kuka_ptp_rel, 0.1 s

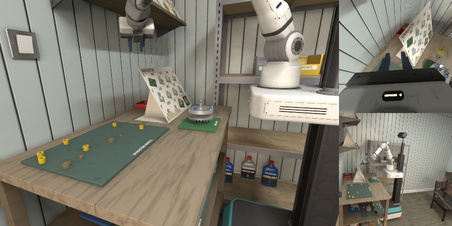R joints -44 34 90 -57 76 -59, 593 258 1183, 50 -65 -57, -79 -61 0, 30. Torso joints 603. Base. Camera 200 888 1117, 37 -89 -26, -93 -38 -2

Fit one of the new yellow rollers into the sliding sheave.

PTP_REL {A1 -0.01, A2 -0.07, A3 -0.05, A4 0.03, A5 0.08, A6 -0.10}
SET_torso({t1 -4.8})
